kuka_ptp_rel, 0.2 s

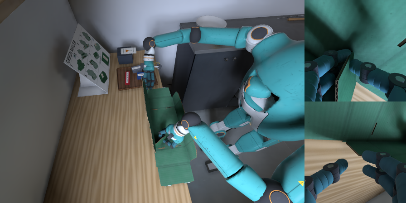R joints 75 60 -44 70 106 -73 -89, 621 -225 889, 14 59 -80, -34 78 52, 20, tips 0 -19 145, 12 18 147, -12 18 147. L joints 80 45 -59 97 56 -80 6, 576 91 819, 35 -9 -93, -46 85 -25, 0, tips 0 -1 137, 12 -13 146, -12 -12 146. Torso joints 430. Base. Camera 671 352 1508, -8 -60 -80, -99 14 0

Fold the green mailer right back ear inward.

R: PTP_REL {A1 1.54, A2 -2.33, A3 -0.23, A4 -5.29, A5 -0.34, A6 -1.07, A7 -2.74}
R: GRIP(20.3)
